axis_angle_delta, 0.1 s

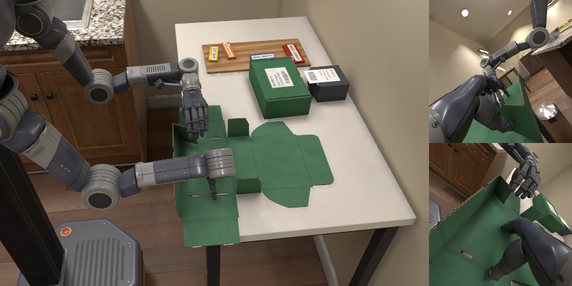R 549 -132 15, 2 3 -100, 5 100 3, 96, tips 16 -12 122, 21 106 124, 4 107 125, -13 107 122, -28 104 102. L 500 8 76, 1 -67 -74, -1 74 -67, 81, tips 15 1 125, 21 -94 126, 4 -94 125, -13 -95 122, -27 -93 108. Base. Camera 456 -930 973, 9 70 -71, 99 -12 0

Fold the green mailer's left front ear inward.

right position: -0.4 0.0 -1.7; rotation: -0.74 0.60 0.30 2.1; gripper: 8.9; thumb: -0.6 0.5 0.0; index: 0.0 0.0 0.0; middle: 0.2 -0.6 0.2; ring: 0.0 -0.1 0.0; little: 0.0 0.0 0.0
left position: -1.7 -1.9 -0.6; rotation: 0.00 0.01 -1.00 5.5; gripper: 7.9; thumb: 0.0 -0.1 0.0; index: 0.0 0.1 0.0; middle: 0.0 0.0 0.0; ring: 0.0 0.0 0.0; little: 0.0 -0.2 -0.1
base: 0.0 0.0 0.0
